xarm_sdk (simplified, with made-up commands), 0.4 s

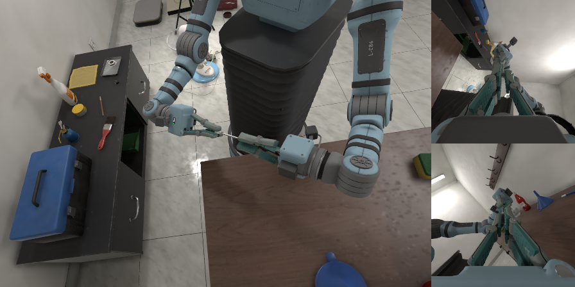R 469 72 166, -14 97 22, 69 25 -68, 4. L 456 165 189, 13 -97 -22, -3 -23 97, 6. Camera 663 315 661, -29 -38 -88, -62 77 -13
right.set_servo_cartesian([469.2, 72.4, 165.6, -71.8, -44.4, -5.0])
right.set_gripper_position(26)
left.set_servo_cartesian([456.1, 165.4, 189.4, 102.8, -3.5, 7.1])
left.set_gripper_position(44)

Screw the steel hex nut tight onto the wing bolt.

right.set_servo_cartesian([469.1, 72.4, 165.7, -71.9, -44.4, -4.9])
right.set_gripper_position(1)
left.set_servo_cartesian([455.6, 165.4, 189.2, 109.8, -50.9, -7.8])
